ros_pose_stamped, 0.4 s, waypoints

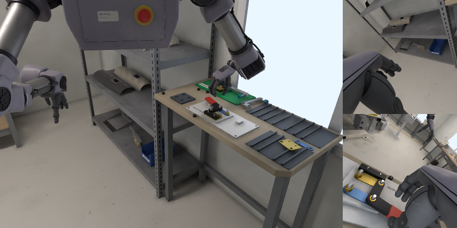R 371 -406 79, -1 10 -100, -29 95 10, 38, tips 15 20 124, 23 73 125, 5 73 125, -11 40 66, -27 38 59. L 180 300 116, 0 0 -100, -100 0 0, 96, tips 15 12 123, 26 -105 124, 5 -106 125, -16 -106 122, -40 -102 103. Base. Camera -783 -47 628, 87 -9 -49, -11 -99 0
right_pose: {position: {x: 0.3705, y: -0.4063, z: 0.0789}, orientation: {x: -0.147, y: 0.988, z: 0.049, w: 0.002}}
right_gripper: {position: 0.0383}
right_thumb: {thumb_x: 0.0152, thumb_y: 0.0199, thumb_z: 0.1239}
right_index: {index_x: 0.0229, index_y: 0.0733, index_z: 0.1251}
right_middle: {middle_x: 0.0050, middle_y: 0.0731, middle_z: 0.1249}
right_ring: {ring_x: -0.0113, ring_y: 0.0401, ring_z: 0.0657}
right_little: {little_x: -0.0270, little_y: 0.0376, little_z: 0.0593}
left_pose: {position: {x: 0.1802, y: 0.3000, z: 0.1158}, orientation: {x: -0.708, y: 0.706, z: 0.001, w: 0.000}}
left_gripper: {position: 0.0960}
left_thumb: {thumb_x: 0.0150, thumb_y: 0.0120, thumb_z: 0.1231}
left_index: {index_x: 0.0259, index_y: -0.1054, index_z: 0.1244}
left_middle: {middle_x: 0.0050, middle_y: -0.1062, middle_z: 0.1253}
left_ring: {ring_x: -0.0161, ring_y: -0.1063, ring_z: 0.1217}
left_little: {little_x: -0.0397, little_y: -0.1020, little_z: 0.1032}
base: {forward: 0.0000, left: 0.0000, turn_left: 0.000}

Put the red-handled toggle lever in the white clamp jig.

right_pose: {position: {x: 0.3770, y: -0.4093, z: 0.0805}, orientation: {x: -0.149, y: 0.987, z: 0.048, w: -0.032}}
right_gripper: {position: 0.0385}
right_thumb: {thumb_x: 0.0153, thumb_y: 0.0200, thumb_z: 0.1239}
right_index: {index_x: 0.0231, index_y: 0.0733, index_z: 0.1251}
right_ring: {ring_x: -0.0114, ring_y: 0.0400, ring_z: 0.0657}
right_little: {little_x: -0.0272, little_y: 0.0371, little_z: 0.0594}
left_pose: {position: {x: 0.1799, y: 0.2999, z: 0.1157}, orientation: {x: -0.708, y: 0.707, z: 0.001, w: 0.000}}
base: {forward: 0.0001, left: 0.0000, turn_left: 0.000}
